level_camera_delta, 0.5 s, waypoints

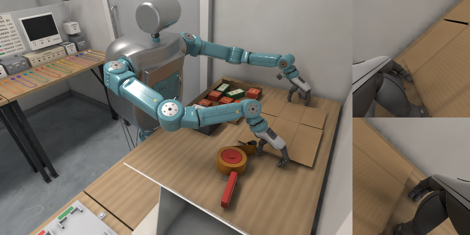R 322 630 602, 0 100 -1, 76 0 -65, 62, tips 15 8 124, 21 85 125, 4 86 125. L 598 630 990, -3 100 -4, -81 0 58, 41, tips 15 -8 125, 15 -85 125, 6 -43 74. Base. Camera 645, -4 57 82, 100 6 0

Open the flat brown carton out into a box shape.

R507500511500500500501t500500500i500500500m500500500 L494502492459499529499t501500499i500500500m500500500 B500500500
